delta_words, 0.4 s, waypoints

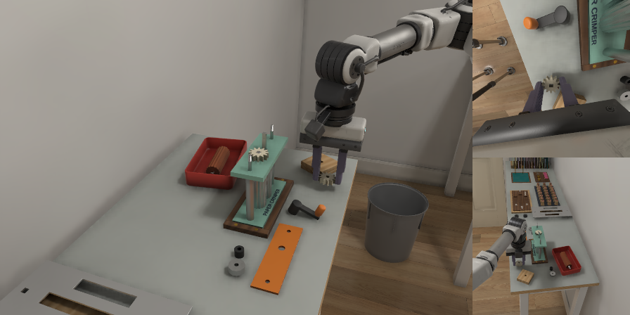R 170 419 665, 0 100 0, -93 0 36, 33. Base. Camera 451, -1 49 87, 100 2 0

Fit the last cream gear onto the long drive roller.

R left 48 up 108 near 14 ccw 6 close 33 B500500500
